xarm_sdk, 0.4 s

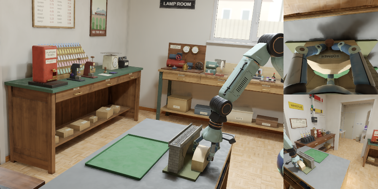R 427 242 54, 14 -2 -99, 62 78 7, 44, tips 0 -23 143, 16 2 142, -44 25 147. Base. Camera 307 1547 615, 32 -92 -22, -94 -34 6
arm.set_servo_cartesian([427.1, 241.7, 53.8, 175.8, 7.0, 140.9])
arm.set_gripper_position(261)
arm.move_thumb(0.0, -22.6, 143.1)
arm.move_index(15.9, 1.9, 142.3)
arm.move_middle(-44.0, 25.3, 146.8)
base.move(0.0, 0.0, 0.0)

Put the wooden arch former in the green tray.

arm.set_servo_cartesian([420.1, 242.7, 64.7, 175.8, 7.1, 141.0])
arm.set_gripper_position(170)
arm.move_thumb(0.0, -18.4, 141.2)
arm.move_index(3.9, 3.9, 137.3)
arm.move_middle(-22.3, 13.1, 142.7)
base.move(-0.1, -0.2, 0.0)
